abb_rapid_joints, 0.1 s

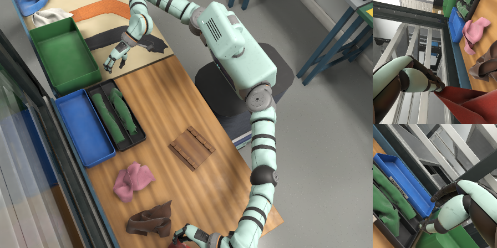R joints 102 84 -51 126 87 -84 86, 589 -175 962, 33 7 -94, 92 21 34, 42, tips 13 12 105, 18 67 105, 4 66 106. L joints 85 79 -14 42 144 -101 -61, 680 509 995, 62 -7 -78, -29 91 -31, 0, tips 11 -39 105, 18 -39 104, 3 -42 107. Torso joints 73. Base. Camera 741 506 1938, -27 -31 -91, -87 49 8
T_ROB_R: MoveAbsJ [101.8,83.7,-51.2,126.2,86.5,-83.5,85.6], vmax, fine, tool0;
T_ROB_R: g_MoveTo 41.5;
T_ROB_R: Set_thumb [12.6,12.3,104.6];
T_ROB_R: Set_index [17.6,66.5,105.4];
T_ROB_R: Set_middle [3.6,66.2,105.7];
T_ROB_L: MoveAbsJ [84.9,78.9,-14.3,41.8,143.6,-101.1,-60.8], vmax, fine, tool0;
T_ROB_L: g_MoveTo 0.0;
T_ROB_L: Set_thumb [11.1,-38.9,104.7];
T_ROB_L: Set_index [18.3,-38.8,104.4];
T_ROB_L: Set_middle [3.4,-41.6,107.0];
Set_torso [72.5];
Set_base [0.0,0.0,0.0];

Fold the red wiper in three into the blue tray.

T_ROB_R: g_MoveTo 41.4;
T_ROB_R: Set_thumb [12.6,12.8,104.6];
T_ROB_R: Set_index [17.6,66.2,105.4];
T_ROB_R: Set_middle [3.7,65.5,105.6];
T_ROB_L: MoveAbsJ [91.5,79.5,-16.4,38.7,144.2,-105.9,-53.5], vmax, fine, tool0;
T_ROB_L: Set_thumb [15.2,-62.4,94.5];
T_ROB_L: Set_index [15.2,-25.3,97.9];
T_ROB_L: Set_middle [4.2,-30.5,101.2];
